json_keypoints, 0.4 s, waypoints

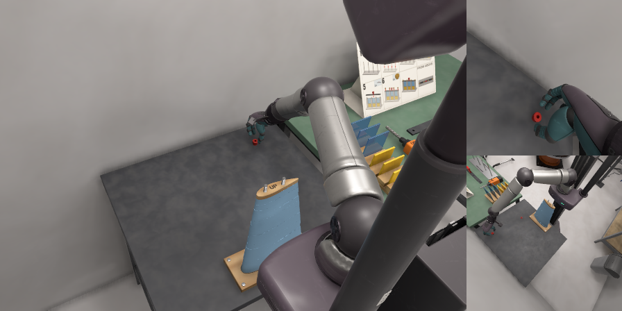R 735 -214 44, 0 1 -100, 100 0 0, 37, tips 15 21 124, 24 73 125, 6 73 126, -10 40 66, -21 39 60. Base. Camera -170 432 1041, 60 -37 -71, -48 -88 4
{"arm": {"points": [735.3, -214.9, 163.6, 706.5, -214.3, 43.6, 763.7, -214.3, 43.5], "thumb": [14.7, 20.6, 124.1], "index": [23.8, 72.6, 125.3], "middle": [5.9, 73.1, 125.6], "ring": [-9.8, 39.8, 65.7], "little": [-21.5, 39.0, 59.6]}, "base": [0.0, 0.0, 0.000]}

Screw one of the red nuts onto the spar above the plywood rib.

{"arm": {"points": [736.2, -216.3, 143.2, 713.7, -215.9, 23.2, 758.3, -215.8, 23.1], "thumb": [15.2, 27.1, 123.1], "index": [23.3, 69.6, 124.8], "middle": [5.9, 69.6, 124.1], "ring": [-9.9, 40.0, 65.1], "little": [-21.4, 39.1, 58.6]}, "base": [0.0, 0.1, 0.000]}
